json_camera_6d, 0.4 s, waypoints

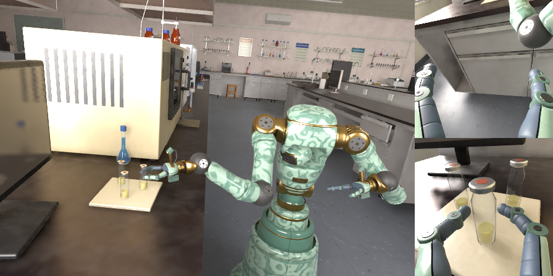R -181 105 776, -92 15 -37, -40 -29 87, 24, tips 0 -18 96, 0 18 97. L 411 167 833, -97 16 -20, -21 -2 98, 83, tips 0 50 96, 0 -49 97. Camera 391, 8 -96 -28
{"right": {"position": [-0.181, 0.105, 0.776], "rotation": [-0.023, -0.945, -0.326, -0.400, -0.290, 0.869], "gripper": 0.024, "thumb": [0.000, -0.018, 0.096], "index": [0.000, 0.018, 0.097]}, "left": {"position": [0.411, 0.167, 0.833], "rotation": [-0.154, -0.987, -0.051, -0.209, -0.017, 0.978], "gripper": 0.083, "thumb": [0.000, 0.050, 0.096], "index": [0.000, -0.049, 0.097]}}

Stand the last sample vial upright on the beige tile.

{"right": {"position": [-0.179, 0.103, 0.776], "rotation": [-0.023, -0.945, -0.326, -0.400, -0.290, 0.869], "gripper": 0.035, "thumb": [0.000, -0.027, 0.096], "index": [0.000, 0.027, 0.097]}, "left": {"position": [0.411, 0.167, 0.833], "rotation": [-0.154, -0.987, -0.050, -0.209, -0.017, 0.978], "gripper": 0.083, "thumb": [0.000, 0.050, 0.096], "index": [0.000, -0.049, 0.097]}}
